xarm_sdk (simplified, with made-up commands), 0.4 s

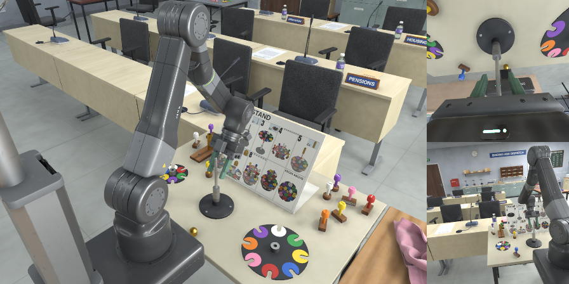R 387 42 160, -51 1 -86, -1 -100 0, 46. Base. Camera -223 -562 850, 59 59 -55, 70 -71 -2
arm.set_servo_cartesian([387.3, 41.7, 159.7, 179.8, 30.8, -0.9])
arm.set_gripper_position(359)
base.move(0.0, 0.0, 0.0)

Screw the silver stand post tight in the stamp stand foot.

arm.set_servo_cartesian([386.8, 43.1, 112.7, 180.0, 36.8, 49.1])
